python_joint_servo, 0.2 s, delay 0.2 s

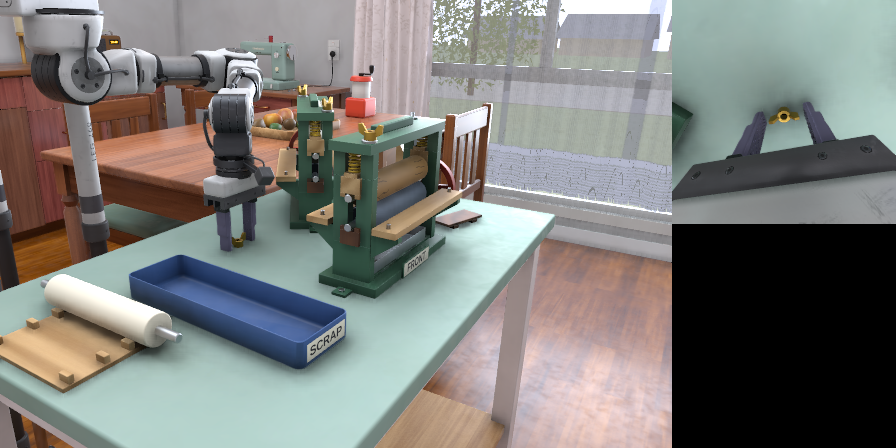R joints -67 89 100 139 -81 -84 -56, 554 -11 866, 0 0 -100, -28 -96 0, 53. Torso joints 664. Base. Camera 965 -887 1229, -24 91 -33, 97 26 1
arm.servo_j([-1.172, 1.558, 1.752, 2.428, -1.420, -1.464, -0.980])
arm.gripper.move(0.053)
torso.move(0.664)
base.move(0.000, 0.000, 0.000)

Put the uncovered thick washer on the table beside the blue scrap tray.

arm.servo_j([-1.176, 1.565, 1.735, 2.434, -1.436, -1.471, -0.980])
arm.gripper.move(0.052)
